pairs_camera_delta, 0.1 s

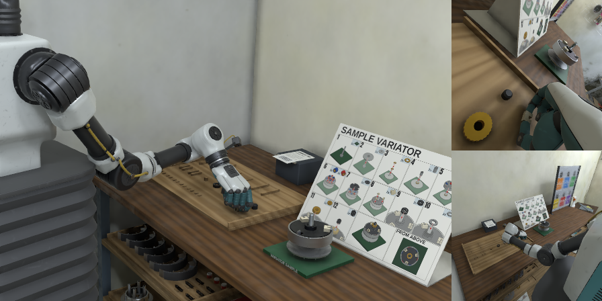R 32 172 1835, -2 95 30, 72 22 -66, 5, tips 18 32 106, 18 60 108, 7 44 66, -10 41 58, -21 41 53. Base. Camera 761, 4 -95 -32

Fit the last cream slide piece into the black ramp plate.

position x=+0 y=-2 z=-2 grip=-5 thumb thumb_x=+0 thumb_y=+4 thumb_z=-2 index index_x=+1 index_y=-8 index_z=-4 middle middle_x=+0 middle_y=+0 middle_z=-3 ring ring_x=+0 ring_y=+1 ring_z=-1 little little_x=+0 little_y=+1 little_z=-2 | base forward=+0 left=+0 turn_left=+0.0
